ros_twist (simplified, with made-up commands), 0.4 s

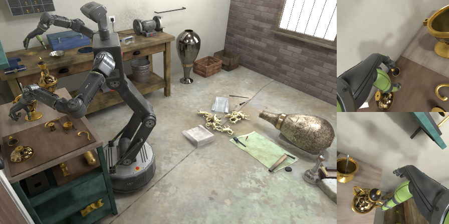R 509 -220 1215, 13 2 -99, 99 11 13, 96, tips 15 -12 123, 21 106 124, 4 106 125, -13 107 122, -28 104 102. L 565 260 957, 7 -1 -100, -99 7 -7, 53, tips 15 -12 125, 24 -79 125, 6 -80 125, -10 -40 66, -21 -39 60. Base. Camera -20 1547 1785, -19 -79 -58, -97 24 0

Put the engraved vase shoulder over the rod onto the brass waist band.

right_twist: {linear: {x: -0.001, y: 0.000, z: 0.001}, angular: {x: 0.00, y: 0.00, z: 0.00}}
right_gripper: {position: 0.096}
right_thumb: {thumb_x: 0.000, thumb_y: 0.000, thumb_z: 0.000}
right_index: {index_x: 0.000, index_y: 0.000, index_z: 0.000}
right_middle: {middle_x: 0.000, middle_y: 0.000, middle_z: 0.000}
right_ring: {ring_x: 0.000, ring_y: 0.000, ring_z: 0.000}
right_little: {little_x: 0.000, little_y: 0.000, little_z: 0.000}
left_twist: {linear: {x: 0.017, y: 0.234, z: -0.045}, angular: {x: 0.01, y: 0.08, z: -0.08}}
left_gripper: {position: 0.038}
left_thumb: {thumb_x: -0.001, thumb_y: -0.013, thumb_z: 0.001}
left_index: {index_x: -0.001, index_y: -0.004, index_z: 0.001}
left_middle: {middle_x: 0.000, middle_y: -0.001, middle_z: 0.000}
left_ring: {ring_x: 0.000, ring_y: 0.001, ring_z: 0.000}
left_little: {little_x: -0.001, little_y: 0.001, little_z: 0.002}
cmd_vel: {linear: {x: 0.000, y: 0.000}, angular: {z: 0.000}}
